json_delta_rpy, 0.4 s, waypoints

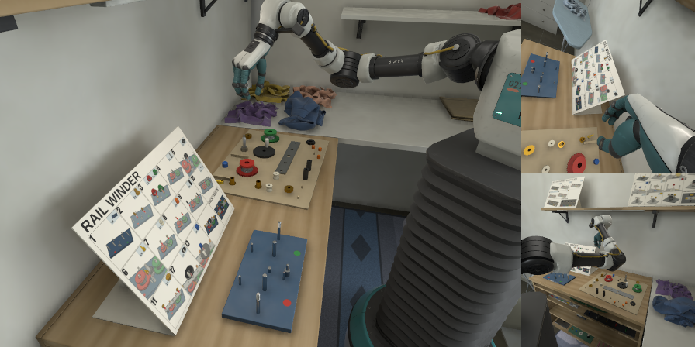R 474 -503 331, 0 -1 -100, 99 16 0, 28, tips 15 25 125, 24 67 126, 6 68 125, -10 40 66, -22 39 59. Base. Camera 936 280 642, -45 -71 -54, -85 53 0

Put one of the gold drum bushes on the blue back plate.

{"arm": {"position": {"x": -10.7, "y": 11.5, "z": -146.7}, "rotation": {"roll": 0.4, "pitch": 0.1, "yaw": 17.8}, "grip": 0.29, "thumb": {"thumb_x": 0.0, "thumb_y": 1.0, "thumb_z": -0.2}, "index": {"index_x": 0.0, "index_y": 0.6, "index_z": -0.3}, "middle": {"middle_x": 0.5, "middle_y": -0.3, "middle_z": -0.1}, "ring": {"ring_x": 0.0, "ring_y": 0.7, "ring_z": 0.2}, "little": {"little_x": 0.1, "little_y": 0.0, "little_z": -0.1}}, "base": {"forward": 0.1, "left": 0.2, "turn_left": 0.0}}
